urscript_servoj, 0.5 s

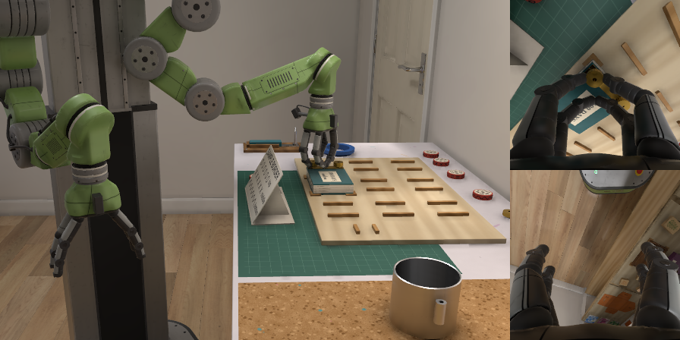R joints -10 -28 58 85 114 155 34, 405 -140 30, 0 0 -100, 0 100 0, 126, tips 18 -74 147, 18 74 147, -18 74 147, -18 -74 147. L joints 69 -46 87 71 123 144 -17, 191 491 60, 0 0 -100, -33 95 0, 18, tips 19 16 147, 18 -18 147, -18 -6 143, -18 7 143. Torso joints 672. Base. Camera 1339 -315 490, -84 45 -31, 47 88 0
servoj([-0.1749, -0.4822, 1.0087, 1.4918, 1.9814, 2.7134, 0.5859]) # right
rq_move(0) # right
set_thumb([0.018, -0.074, 0.147]) # right
set_index([0.018, 0.074, 0.147]) # right
set_middle([-0.018, 0.074, 0.147]) # right
set_ring([-0.018, -0.074, 0.147]) # right
servoj([1.2099, -0.8094, 1.5116, 1.2339, 2.1466, 2.5094, -0.3006]) # left
rq_move(219) # left
set_thumb([0.019, 0.016, 0.147]) # left
set_index([0.018, -0.018, 0.147]) # left
set_middle([-0.018, -0.006, 0.143]) # left
set_ring([-0.018, 0.007, 0.143]) # left
set_torso([0.672])
set_base([0.000, 0.000, 0.0000])

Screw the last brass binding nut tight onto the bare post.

servoj([-0.1752, -0.4859, 1.0166, 1.4896, 1.9774, 2.7181, 0.5820]) # right
servoj([1.2064, -0.9026, 1.5171, 1.3233, 2.1507, 2.5083, -1.4325]) # left
rq_move(249) # left
set_thumb([0.019, 0.004, 0.142]) # left
set_index([0.018, -0.001, 0.141]) # left
set_middle([-0.018, -0.001, 0.141]) # left
set_ring([-0.018, 0.002, 0.141]) # left
set_torso([0.671])
set_base([0.000, 0.000, 0.0002])
